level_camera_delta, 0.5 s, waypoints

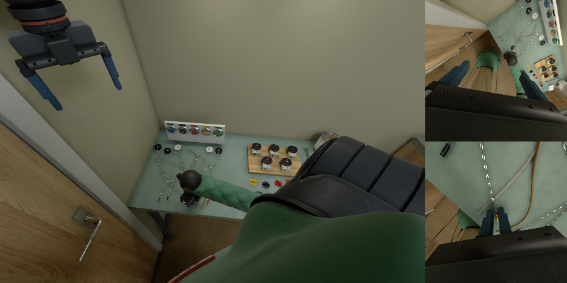R -95 829 352, -4 100 3, 53 0 85, 13. L -265 210 327, 0 100 0, 78 0 63, 110. Camera 844, 0 75 67, 100 0 0

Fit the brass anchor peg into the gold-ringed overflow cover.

R500505500500500500500 L500500500500500500500
